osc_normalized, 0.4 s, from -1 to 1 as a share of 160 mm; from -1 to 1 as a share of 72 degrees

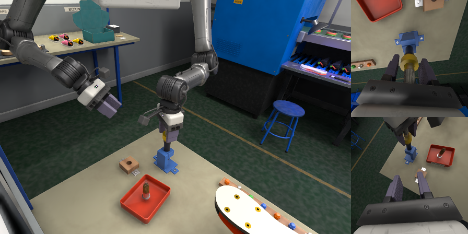R 256 -174 1045, 44 62 -64, 82 -57 0, 36. L 368 -19 976, 0 0 -100, -100 1 0, 46. Base. Camera 858 -296 1430, -71 43 -56, 47 88 8

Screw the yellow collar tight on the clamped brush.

[0.000, 0.000, 0.000, 0.000, 0.000, 0.000, 0.24, 0.002, 0.002, -0.001, 0.000, 0.000, 0.000, 0.26, 0.000, 0.000, 0.000]
